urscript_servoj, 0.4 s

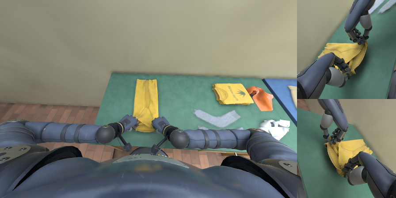R joints 32 40 -91 136 -5 -74 63, 286 -34 867, 6 4 -100, 82 57 7, 0, tips 15 48 120, 21 55 125, 3 56 125, -12 53 122, -28 55 109. L joints 33 56 -93 140 -5 -62 64, 287 101 866, 5 -4 -100, -81 58 -7, 0, tips 17 -45 121, 21 -58 124, 4 -58 124, -13 -55 122, -28 -57 109. Torso joints 773. Base. Head 3 58. Camera 119 3 1469, 53 3 -85, 5 -100 0
servoj([0.5544, 0.7055, -1.5956, 2.3760, -0.0857, -1.2903, 1.1002]) # right
rq_move(255) # right
set_thumb([0.015, 0.048, 0.120]) # right
set_index([0.021, 0.055, 0.125]) # right
set_middle([0.003, 0.056, 0.125]) # right
set_ring([-0.012, 0.053, 0.122]) # right
set_little([-0.028, 0.055, 0.109]) # right
servoj([0.5773, 0.9772, -1.6156, 2.4392, -0.0879, -1.0764, 1.1164]) # left
rq_move(255) # left
set_thumb([0.017, -0.045, 0.121]) # left
set_index([0.021, -0.058, 0.124]) # left
set_middle([0.004, -0.058, 0.124]) # left
set_ring([-0.013, -0.055, 0.122]) # left
set_little([-0.028, -0.057, 0.109]) # left
set_torso([0.773])
set_base([0.000, 0.000, 0.0000])
set_head([0.0519, 1.0139])

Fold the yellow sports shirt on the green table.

servoj([0.6601, 0.6961, -1.5165, 2.3969, 0.0891, -1.3225, 1.0555]) # right
set_thumb([0.017, 0.057, 0.116]) # right
set_index([0.020, 0.046, 0.121]) # right
set_middle([0.004, 0.052, 0.123]) # right
set_ring([-0.012, 0.052, 0.122]) # right
set_little([-0.027, 0.054, 0.109]) # right
servoj([0.7075, 0.9869, -1.5576, 2.4666, 0.1131, -1.0928, 1.0603]) # left
set_thumb([0.017, -0.056, 0.117]) # left
set_index([0.020, -0.049, 0.121]) # left
set_middle([0.005, -0.055, 0.123]) # left
set_little([-0.028, -0.056, 0.109]) # left
set_base([0.000, 0.000, -0.0003])
set_head([0.0490, 1.0137])
